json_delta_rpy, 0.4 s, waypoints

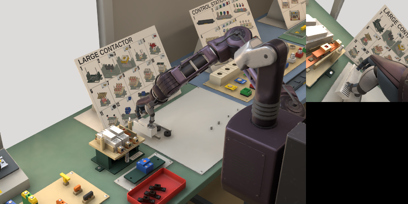R 539 -86 77, -1 0 -100, 100 -1 -1, 25, tips 12 14 104, 13 65 105, 6 37 53, -8 34 48, -18 34 44. Base. Camera -394 896 979, 58 -63 -52, -74 -67 -1

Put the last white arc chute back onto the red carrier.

{"arm": {"position": {"x": -0.2, "y": 16.6, "z": 95.1}, "rotation": {"roll": -0.1, "pitch": 0.0, "yaw": 0.0}, "grip": 0.12, "thumb": {"thumb_x": 1.2, "thumb_y": 18.8, "thumb_z": -3.9}, "index": {"index_x": 1.9, "index_y": -18.7, "index_z": -3.9}, "middle": {"middle_x": 0.0, "middle_y": 0.5, "middle_z": -0.3}, "ring": {"ring_x": -0.6, "ring_y": 0.5, "ring_z": -0.4}, "little": {"little_x": 0.0, "little_y": 0.9, "little_z": -0.9}}, "base": {"forward": 0.1, "left": 0.1, "turn_left": 0.0}}
